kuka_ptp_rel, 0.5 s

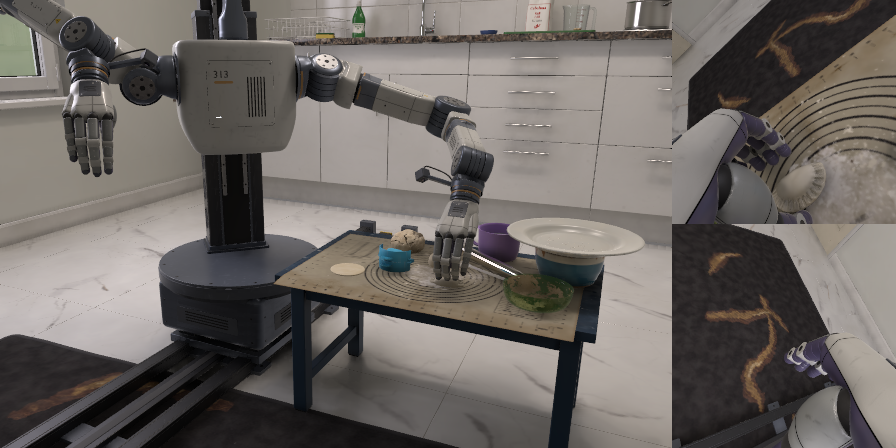R joints -19 128 17 125 81 -42 64, 496 -293 277, 0 0 -100, 100 0 0, 96, tips 15 -12 123, 21 106 124, 4 106 125, -13 107 122, -28 104 102. L joints 52 63 -66 88 92 -45 -30, 569 331 37, 0 0 -100, -72 69 0, 54, tips 15 -12 124, 21 -81 126, 4 -81 125, -12 -82 122, -27 -84 109. Torso joints 250. Camera 1527 -219 437, -91 30 -27, 31 95 0

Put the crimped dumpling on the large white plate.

L: PTP_REL {A1 -1.12, A2 -0.74, A3 -0.14, A4 -1.10, A5 -0.02, A6 1.16, A7 -0.96}
L: GRIP(54.0)
